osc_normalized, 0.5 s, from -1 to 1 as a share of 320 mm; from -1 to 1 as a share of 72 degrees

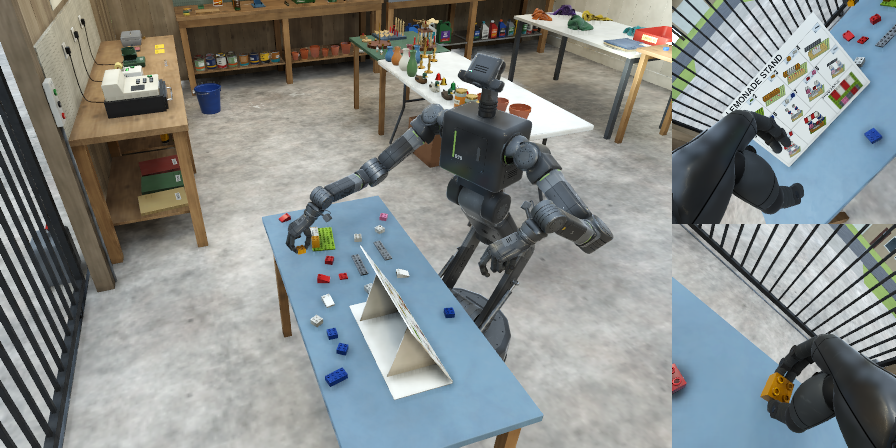R 653 -296 88, 1 0 -100, 97 -24 0, 26, tips 15 25 124, 23 66 125, 6 66 125, -10 40 59, -21 39 54. L 423 424 312, 0 0 -100, -82 57 0, 47, tips 15 -15 124, 24 -78 125, 7 -77 125, -10 -40 66, -21 -39 59. Base. Camera 1476 1058 1260, -49 -67 -56, -79 61 -3

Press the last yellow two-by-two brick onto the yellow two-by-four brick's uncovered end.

[-0.309, -0.284, 0.022, 0.000, 0.003, -0.131, 0.78, 0.000, 0.000, 0.000, 0.000, 0.000, 0.000, 0.000, 0.000, 0.000, 0.000, 0.003, -0.005, -0.001, 0.003, -0.006, -0.001, -0.001, 0.000, 0.000, 0.000, 0.000, 0.01, 0.000, 0.000, 0.000, 0.000, 0.000, 0.000, 0.000, 0.000, 0.000, 0.000, 0.000, 0.000, 0.000, 0.000, 0.000, 0.000, 0.000, 0.000]
